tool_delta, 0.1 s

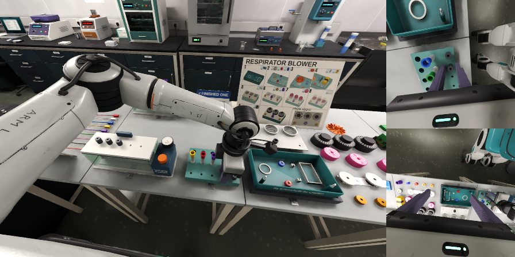R 415 149 106, 0 100 0, -99 0 16, 128. L 109 468 224, -1 100 0, -13 0 -99, 32. Base. Head 9 46. Camera 515, 0 71 70, 100 0 0

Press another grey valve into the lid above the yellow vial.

R500500500 L500500500500500500475 B500500500 E500500
